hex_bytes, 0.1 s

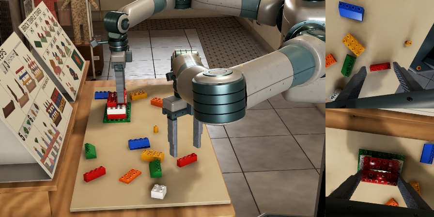R -160 624 1528, 0 100 0, -4 0 100, 94. L 55 650 1172, 0 100 0, 81 0 59, 75. Base. Camera 711, -1 41 91, 100 2 0

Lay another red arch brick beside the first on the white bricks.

80180281580080080060A800800800800800800695800800800
